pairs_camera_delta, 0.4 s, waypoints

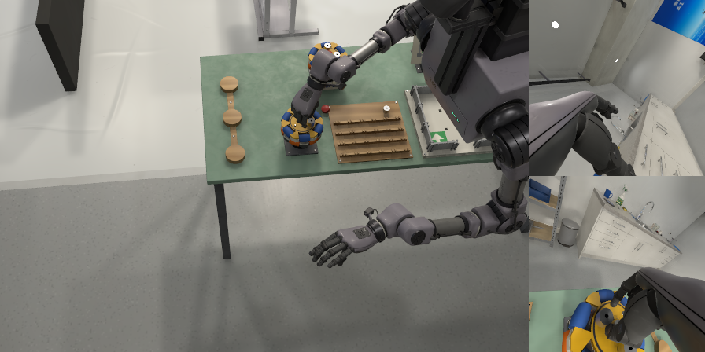R 147 -192 1984, -1 51 86, -60 68 -42, 15, tips 13 24 124, 22 64 125, 5 43 74, -11 40 66, -27 38 60. L 176 228 1567, -59 74 30, 68 27 68, 96, tips 15 12 123, 26 -105 124, 5 -106 125, -16 -106 122, -40 -102 103. Base. Camera 2556, 1 -51 -86

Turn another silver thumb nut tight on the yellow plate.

R: position x=+19 y=+16 z=-9 rotation rx=+0.0 ry=+0.3 rz=+0.4 grip=-1 thumb thumb_x=+2 thumb_y=+2 thumb_z=+0 index index_x=+0 index_y=+3 index_z=+1 middle middle_x=+0 middle_y=+0 middle_z=+0 ring ring_x=+0 ring_y=+0 ring_z=-1 little little_x=+0 little_y=+0 little_z=+0 | L: position x=+1 y=+0 z=+0 rotation rx=+0.0 ry=+0.1 rz=+0.0 | base forward=+0 left=+0 turn_left=+0.0
